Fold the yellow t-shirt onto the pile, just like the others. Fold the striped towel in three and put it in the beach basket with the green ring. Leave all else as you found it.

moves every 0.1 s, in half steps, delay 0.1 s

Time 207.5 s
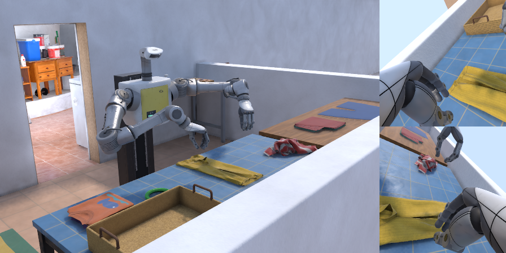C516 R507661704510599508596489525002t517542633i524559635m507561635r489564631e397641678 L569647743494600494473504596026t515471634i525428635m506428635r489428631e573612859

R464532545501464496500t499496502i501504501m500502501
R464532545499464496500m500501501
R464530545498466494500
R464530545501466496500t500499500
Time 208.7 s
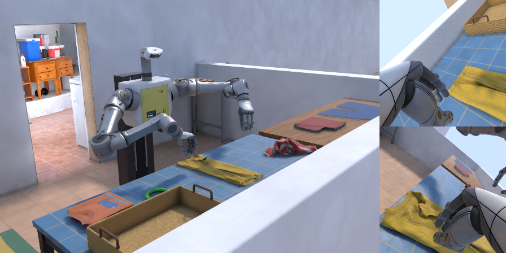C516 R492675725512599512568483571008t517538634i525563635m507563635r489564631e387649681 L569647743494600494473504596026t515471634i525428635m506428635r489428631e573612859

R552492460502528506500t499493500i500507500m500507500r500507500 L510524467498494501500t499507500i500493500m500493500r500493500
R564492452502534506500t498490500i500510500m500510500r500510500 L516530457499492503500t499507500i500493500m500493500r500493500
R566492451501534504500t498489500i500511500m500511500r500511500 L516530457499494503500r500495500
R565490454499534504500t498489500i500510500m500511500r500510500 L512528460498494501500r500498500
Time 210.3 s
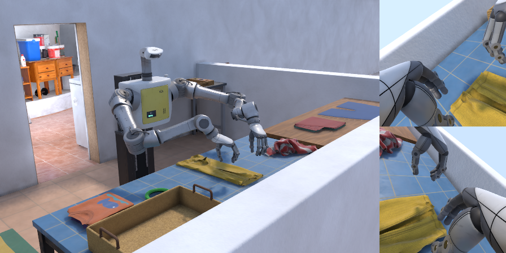C516 R543673686506599509599495487041t514522634i525579635m507580635r489580631e428645685 L581673710490599490455504589041t514478634i525421635m506421635r489420631e568629827

R546548474503530497500 L504548473496494501500
R546550474506530498500 L506548473498494501500
R546550474506530498500 L506548473498494501500
R546548474505530496500 L506546473498494501500
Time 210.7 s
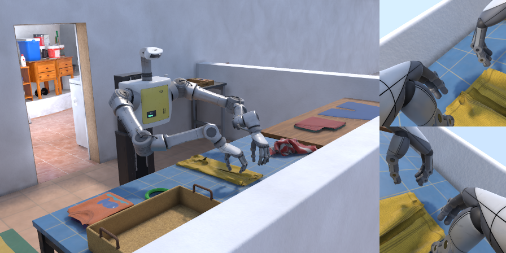C516 R554684681509599512594496466041t514522634i525579635m507580635r489580631e437650691 L583684704489599489452504587041t514478634i525421635m506421635r489420631e564634821

R541546478503528497500 L505546475498494501500
R525538488501518497500 L501536485498496501500
R508528498 L499526496
R498522501 L497520503
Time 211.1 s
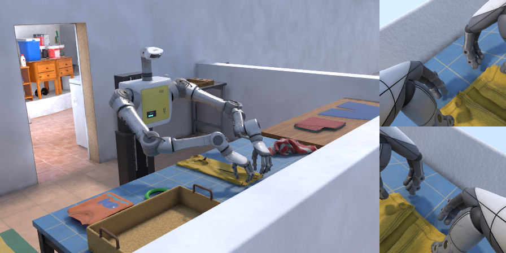C516 R561693677512598513587496451041t514522634i525579635m507580635r489580631e445653698 L584693699488599488449504586041t514478634i525421635m506421635r489420631e560639815

R496520501 L497520503
R499520503 L498520501
R499520503 L498520501
R498512501 L496512501
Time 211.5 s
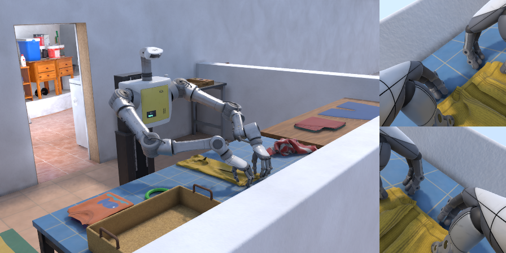C516 R561698677513598513587495451041t514522634i525579635m507580635r489580631e445655700 L584698699488599488449505586042t514478634i525421635m506421635r489420631e559642815

hold
L498506501
hold
Rt500503500i500498500m500498500r500499500 Lt500498500i500501500m500502500r500502500
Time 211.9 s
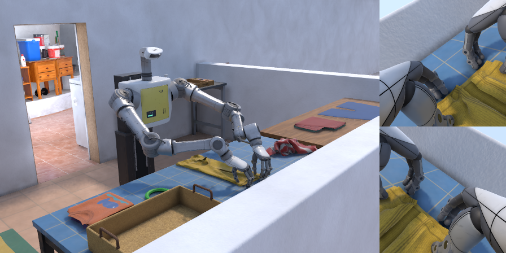C516 R561698677512598513587495451041t514522634i525579635m507580635r489580631e446655700 L584698699488599488449505586041t514478634i525421635m506421635r489420631e559643815

Rt501506500i500495500m500495500r500495500 Lt501495500i500505500m500505500r500505500
R497506503m500495500 L497506503
Rt501505500i500495500m500495500r500495500 Li500505500m500505500r500505500
R496504501t501505500i500495500m500495500r500495500 L497504503t501496500i500505500m500505500r500505500
R496504501i500495500m500495500r500495500 L495504504i500505500m500505500r500505500
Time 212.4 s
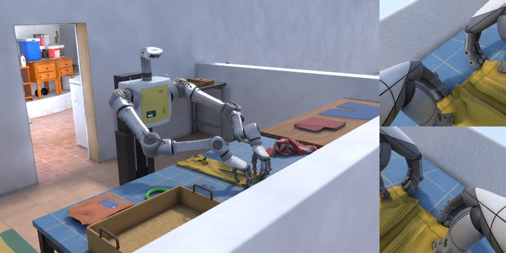C516 R561698677512598513587495451031t515527634i525574635m507574635r489575631e445655700 L584698700488599488449505586033t514474634i525426635m506426635r489425631e559643815

R497504503t501504500i500495500m500495500r500495500 Lt501496500i500505500m500505500r500505500
R495504504t501505500i500495500m500495500r500495500 L497504503t501496500i500505500m500505500r500505500
Ri500495500m500495500r500495500 L497504503i500505500m500505500r500505500
R496504501t501504500i500494500m500495500r500495500 L495504504t501496500i500505500m500505500r500505500
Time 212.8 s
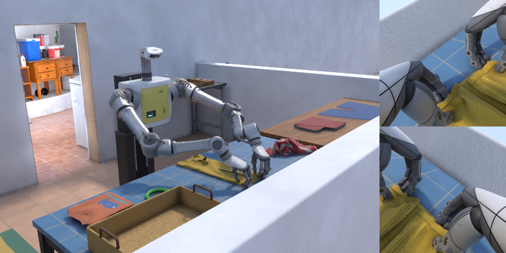C516 R560698678512598513587495451021t515531634i525568636m507568636r489569631e445656700 L583698700488599488449505586023t515471634i525432635m506432635r489431631e559643815

R497504503t501504500i500494500m500494500r500495500 Li500505500m500505500r500505500
R497504503t501505500i500494500m500494500r500495500 L496504501t501497500i500505500m500505500r500505500
R497504503t501505500i499494500m500494500r500495500 L494504502t501496501i500505500m500505500r500505500
R497504503t501505500i499494500m500494500r500495500 Li500506500m500505500r500505500
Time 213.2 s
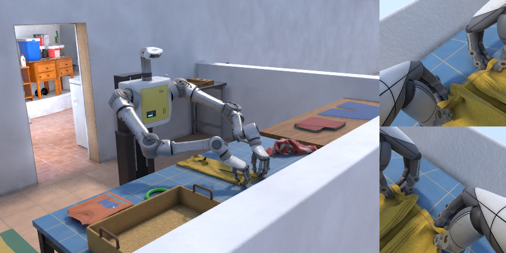C516 R560698678513598513587495451010t516535634i525561636m507562636r489562631e444656700 L583698700488599488449505586013t516467634i525438636m506438636r489438631e559643816

R497504503t501505500i500493499m500494499r500495500 L495504504t501496501i500506500m500506500r500505500
R497504503t501506500i500493498m500493499r500495500 Lt501494500i500506500m500506500r500505500
R495504504t501503499i500496499m500497499r500494500 Lt501493500i500507499m500506500r500505500
R495506504t502518494i497489496m499493497r500495500 L495506504t501492499m500506499r500505500
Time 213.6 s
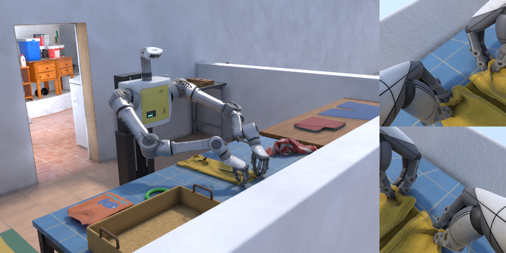C516 R560698678513598513587495451003t516537635i526556636m507557637r489556631e444657700 L582698701488599487449505586004t516463635i525444636m506443636r489444631e559644817

Rt504532486i495482492m499489494 Lt502482494i497510496m500507496
Rt505541480i493477489m499486493 Lt504467487i495516493m499512494
Rt505540480 Lt506457479i493521489m498515492
R496504501t505540480i495476488m497487493 Lt506457479i494521489
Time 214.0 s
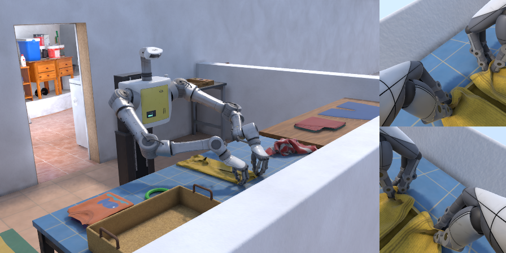C516 R559698679513598513587495451001t516538635i524555636m508556636r489551631e443657700 L582698701489599487449505586000t516462635i524448635m507445637r489448632e559644817

Rt505541480m496486493 Lt506458479
Rt505541480 Lt506458479
Rt505541480 Lt506458479m496515492
Rt505541480 Lt506458479
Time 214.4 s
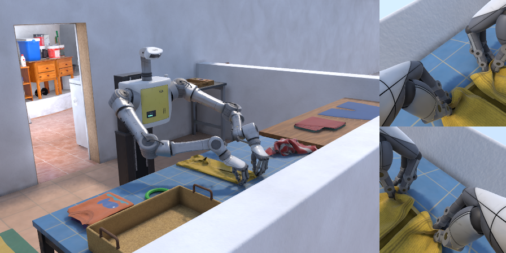C516 R559698679513598513587495451000t517539635i526554636m509556636r489551631e443657700 L582698701488599487449505586000t516461635i525448635m510445637r489449632e559644817

Rt505541480 Lt506458479
Rt505541480 Lt506459479
Rt505541480m496485492 Lt506459479
Rt505541480 Lt506459479
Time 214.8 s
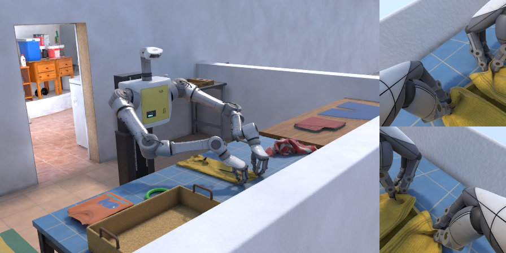C516 R559698679513598513587495451000t517539635i526554636m510556637r489551631e443657700 L582698701488599487449505586000t517460635i526448635m503447636r489449631e559644817

Rt505541480 Lt506459479
Rt505540480 Lt506459479
Rt505540480 Lt506459479
R496498501t505540480 L497498503t506459479
R493472504497502499500t505540480 L494474508497498497500t506459479e508490512
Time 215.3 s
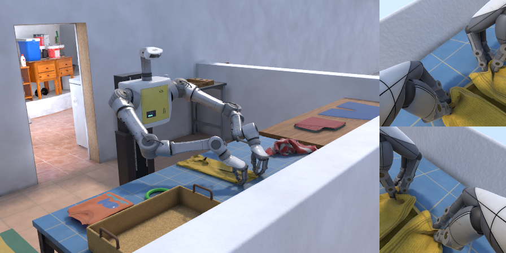C516 R559698679513598513587495451000t517540635i526555636m502555636r489550631e443657700 L582698701488599487449505586000t517460635i526448635m503447636r489449631e559644817

R488446508492502494500t505540480 L490448514494498494500t505459479
R482428514491500492500t505540480 L481430519491500492500t505460479
R473428521491500492500t505540480 L472428524491500492500t505460479
R467432528491500492500t505540480 L468432529491500492500t505460479
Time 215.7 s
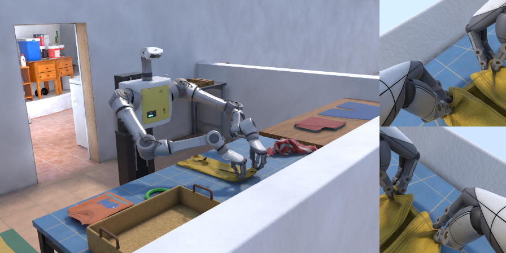C516 R558689680516598509587490451000t517540635i526555636m502554636r489550631e440657697 L580689703492598483449510585000t517459635i526448635m503448636r489449631e563642823

R462438533493500492500t505540480e467500481 L462438533493500492500t505460479
R455442538493500492500t505540480 L457440537493500492500t505460479
R451444543493500492500t505540480 L450442541491500492500t505460479
R445448550493498492500t505540480 L445448550491500492500t505460479e510498543
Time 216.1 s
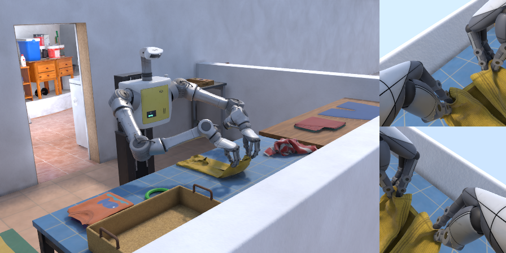C516 R550676686523597502585481451000t517540635i526555636m502554636r489550631e432658693 L573676710499597477449519584000t517459635i526448635m503448636r489450631e566640832

R443456550491498492500t505540480 L443454550493500492500t505460479e509496539
R451468543494500494500t505540480 L451468543496502493500t505460479e505498530
R461478534497500497500t505540480 L461480534496502495500t505460479e503502522
R466484530497500499500t505540480 L463484529497500497500t505460479
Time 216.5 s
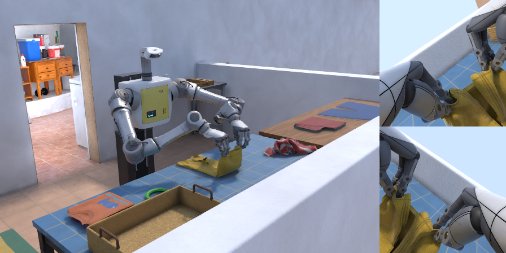C516 R539666696529596496584473453000t517540635i526555636m502554636r489550631e424661692 L562666719505596471451527583000t517459635i526448635m503448636r489450631e568640841

R469486527497500497500t505540480 L469486527497500499500t505460479
R480490517t505540480 L480490517t505460479
Rt505540480 L492496507t505460479
R498500501t505539480 Lt505460479
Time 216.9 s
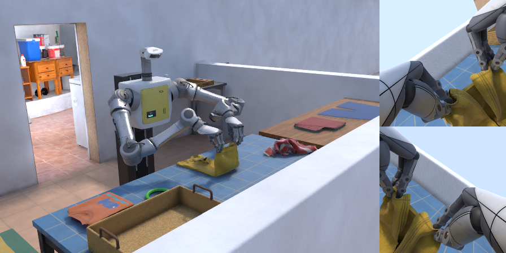C516 R533663701531595494583470453000t517540635i526555636m502554636r489550631e420663692 L556663724506595469451530582000t517459635i526448635m503448636r489450631e568641844

Rt505539480 Lt505460479
Rt505540480 Lt505460479
Rt505540480 Lt505460479
R497496503t505540480 L499496503499500498500t505460479
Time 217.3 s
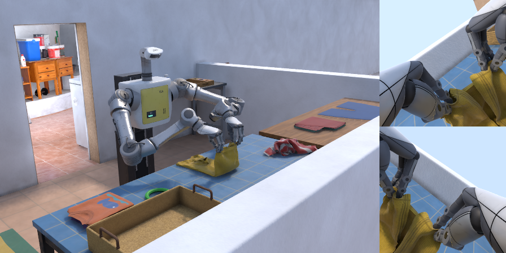C516 R534663701531595495583470453000t517540635i526555636m502554636r489550631e420662692 L556664724506595469451530582000t517459635i526448635m503448636r489450631e568641844

Rt505539480 Lt505460479
Rt505539480 Lt505460479
Rt505539480 Lt505460479
Rt505540480 Lt505460479
Rt505540480 Lt505460479
Rt505539480 Lt505460479 B495500500
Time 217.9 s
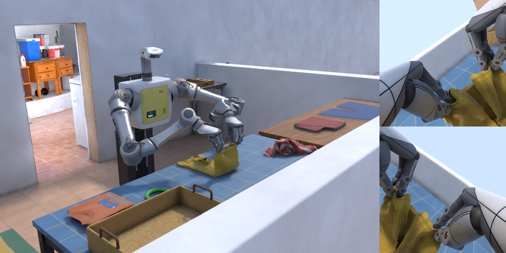C516 R533663701531595495583470453000t517540635i526555636m502554636r489550631e421662692 L556663724507595469452530582000t517459635i526448635m503448636r489450631e568641844

Rt505539480 Lt505460479 B483500500
Rt505539480 Lt505460479 B467499500
Rt505540480 Lt505460479 B454498499
Rt505540480 Lt505460479 B447498499
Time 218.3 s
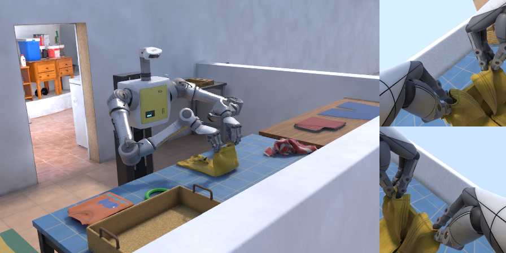C516 R529664705530595495584471453000t517540635i526555636m502554636r489550631e415662696 L552664728506595469452530582000t517459635i526448635m503448636r489450631e563641849

Rt505539480 Lt505460479 B445499499
Rt505539480 Lt505460479 B450499499
Rt505539480 Lt505460479 B462499500
Rt505540480 Lt505460479 B477499500
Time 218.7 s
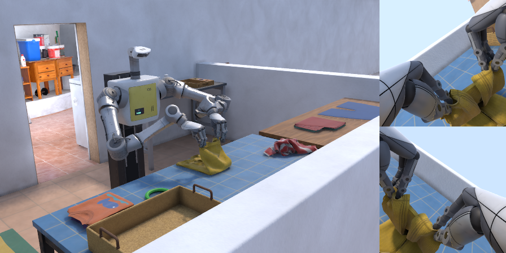C516 R511663722531595494583470453000t517540635i526555636m502554636r489550631e398662712 L533663745507595469452531582000t517459635i526448635m503448636r489450631e546641864

Rt505540480 Lt505460479
Rt505539480 Lt505460479
Rt505539480 Lt505460479
Rt505539480 Lt505460479
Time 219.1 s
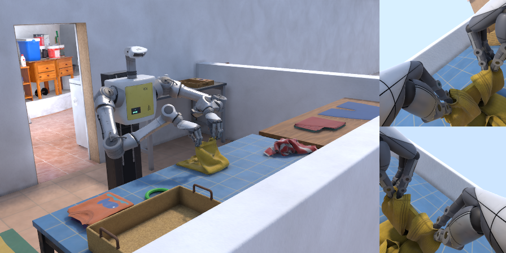C516 R507663725531595494583470453000t517540635i526555636m502554636r489550631e394662716 L530664748507595469452530582000t517459635i526448635m503448636r489450631e542641867

Rt505540480 Lt505460479
Rt505540480 Lt505460479
Rt505539480 Lt505460479
Rt505539480 Lt505460479
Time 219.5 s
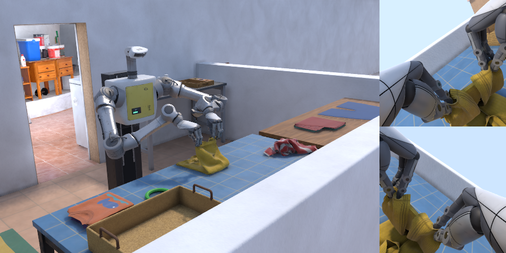C516 R507663725531595494583470453000t517540635i526555636m502554636r489550631e394662716 L529663748507595469452530582000t517459635i526448635m503448636r489450631e542641868

Rt505539480 Lt505460479
Rt505539480 Lt505460479
Rt505539480 Lt505460479
Rt505539480 Lt505460479
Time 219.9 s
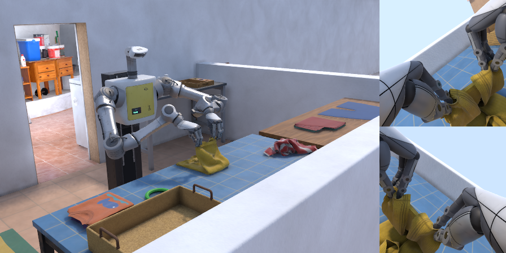C516 R507663725531595494583470453000t517540635i526555636m502554636r489550631e394662716 L530663748507595469452530582000t517459635i526448635m503448636r489450631e542641868

R495498504497500497500t505539480 L495498504497500497500t505460479
R488496508491500490500t505539480 L489494510491500490500t505460479
R483494514484498484500t505539480 L482492514486500483500t505460479
R482490516482498483500t505539480 L478492518484500482500t505460479
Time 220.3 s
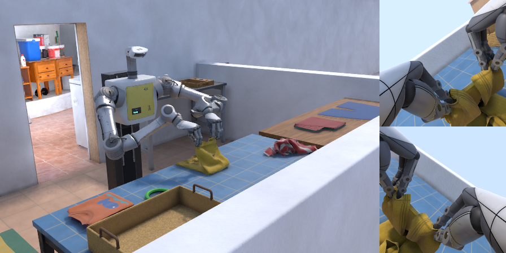C516 R506663725534594492582466454000t517540635i526555636m502554636r489550631e393664716 L529663748509594466453534581000t517459635i526447635m503448636r489450631e541642869

R478496518485498486500t505539480 L476498518485500486500t505460479
R472508524491500490500t505539480 L470508524491500490500t505460479
R466516530494500494500t505539480 L465516528494500494500t505460479
R462518533496500495500t505539480 L464518531494500496500t505460479
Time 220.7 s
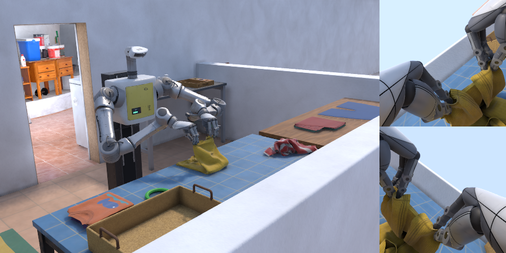C516 R502662729543588482578453459000t517540635i526555636m502554636r489550631e387670719 L524662752519588457457547577000t517459635i526447635m503448636r489450631e539650873

R464518531496500495500t505539480 L464518531496500495500t505460479e487526519
R467520528494500496500t505539480 L466520530496500495500t505460479e489524518
R469524527494500496500t505539480 L469524527496500495500t505460479e485528519
R469526527496500495500t505539480 L471526526496500495500t505460479e483532520
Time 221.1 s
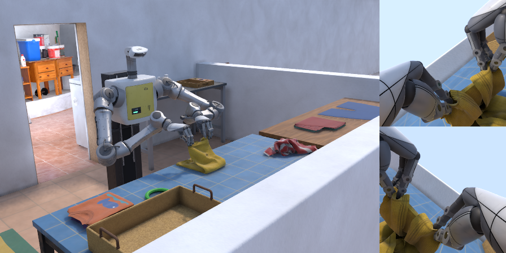C516 R495666735547586479576449461000t517541635i526555636m502554636r489549631e380676723 L517667759522586454459551576000t517459635i526447635m503448636r489450631e536656878

R471526526496500495500t505539480 L470524524496500495500t505460479e481532519
R472528524494500496500t505538480 L472528524494500496500t505460479e479532519
R475528521494500496500t505538480 L475530521494500496500t505460479
R477530520496500495500t505538480e466520519 L475532521496500495500t505460479
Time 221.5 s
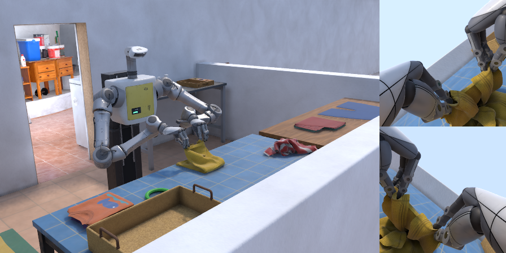C516 R489672741550583476574444463000t517541634i526555636m502554636r489549631e373683728 L511672764526583451461555573000t517459635i526447635m503448636r489450631e532663882

R479532519496500495500t505538481 L478530518496500495500t505460479
R480534515496500495500t505538481 L482532516496500495500t505460479
R483534514495500497500t505538481 L484534516494500496500t505460479
R485534513494500496500t505538481 L483534514494500496500t505460479
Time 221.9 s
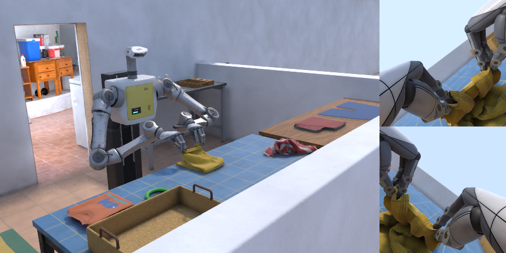C516 R485679744553580473572441465000t517542634i526555636m502554636r489549631e365687733 L507679767529581448463559572000t517459635i526447635m503448636r489450631e527670887

R487536513496500495500t505538481 L487536511496500495500t505460479
R488538508496500495500t505538481 L490536508496500495500t505460479e482518516
R492536507496498495500t505538480 L494536506494500496500t505460479e484514516
R494538506496498495500t505538480 L494536506494500496500t505460479
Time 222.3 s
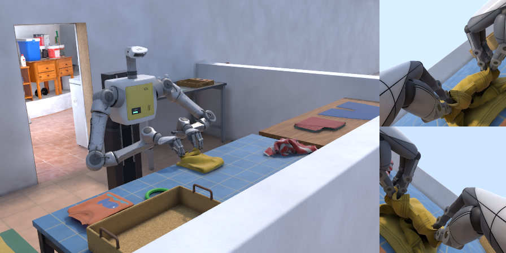C516 R482687746555578470570437467000t517542635i526555636m502554636r489549631e359691739 L505687770532578446465563570000t517459635i526447635m503448636r489450631e522675891

R495530504497500497500t505538480e483508514 L494530506497500497500t505460479
R496514501497500499500t505538480e493502504 L497516503t505460479
R498502501t505538480e499500498 Lt505460479
Rt505538480e501500497 Lt505460479
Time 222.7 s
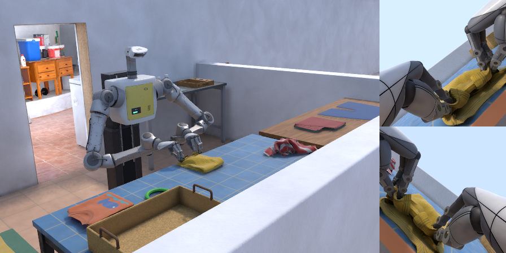C516 R482693747557576469569435469000t517542634i526555636m502554636r489549631e355693742 L504693770533575443467565568000t517459635i526447635m503448636r489450631e519678894

Rt505538480 Lt505460479
Rt505538480 Lt505460479
Rt505538480 Lt505460479
R499498498t505538480 Lt505460479
Rt505538480 Lt505460479
Rt505538480 Lt505460479
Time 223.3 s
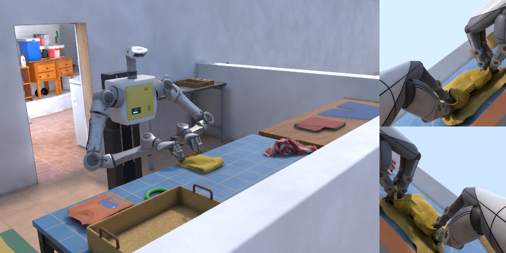C516 R482693747557576469569435469000t517542634i526555636m502554636r489549631e355693742 L504693770533576444467565568000t517459635i526447635m503448636r489450631e519678894

Rt505538480 Lt505460479
Rt505538480 Lt505460479
Rt505538480 Lt505460479
R493498504503502501500t505538480 L495498504503500501500t505460479
R490498509506502504500t505538480 L490498509504500505500t505460479
R489498512506500506500t505538480 L489496512506500506500t505460479
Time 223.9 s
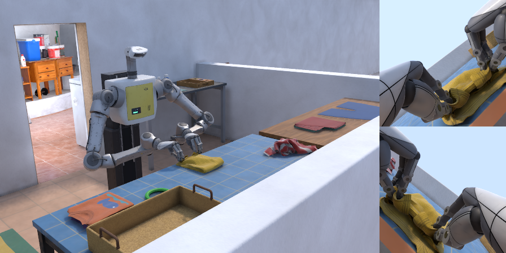C516 R481693747557577469569436468000t517542634i526555636m502554636r489549631e355693742 L503693771532577444466564569000t517459635i526447635m503448636r489450631e519678894

R489498510504500507500t505538480 L490498509506500506500t505460479
R492498507t505538480 L494498506t505460479
Rt505538480 Lt505460479
Rt505538480 Lt505460479
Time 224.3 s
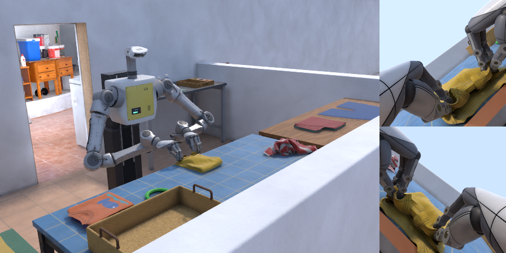C516 R479693749554579471572439466000t517542634i526555636m502554636r489549631e355693742 L502693772530579447464561571000t517459635i526447635m503448636r489450631e519678894

Rt505538480 Lt505460479
Rt505538480 Lt505460479
Rt505538480 Lt505460479
Rt505538480 Lt505460479
Rt505538480 Lt505460479
R498498501502500499500t505538481 Lt505460479
R497498499505500503500t503530486i494482492m504492495r500506501 L500498500503500503500t504468485i495515493m502508495r500495501
R497496499506500506500t500506496i498502499m504507499r500515503 L500496500507500508500t500492495i500493500m503492499r500483502
R499494498509500510500t497482500i498521500m503522500r499529501 L500496500509500510500t497515499i501475501m503477500r499476501
R499496498509500510500t496476500i498524500m501523500r500523501 L500496500509500510500t496523500i501473501m501476501r500477500
